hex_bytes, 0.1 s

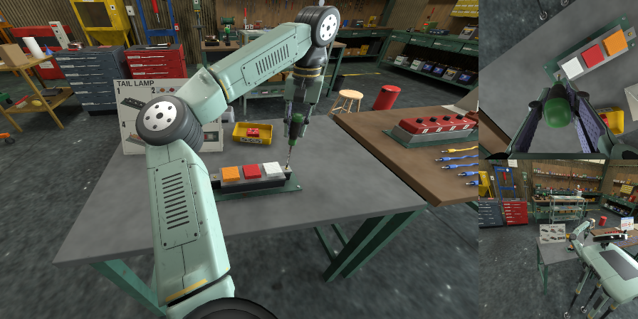R 163 282 471, 2 100 -1, -93 2 38, 28. Base. Head -7 40. Camera 495, 0 64 76, 100 0 0

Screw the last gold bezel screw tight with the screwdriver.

7FD7FA7FC8027F2575D13800800800800800
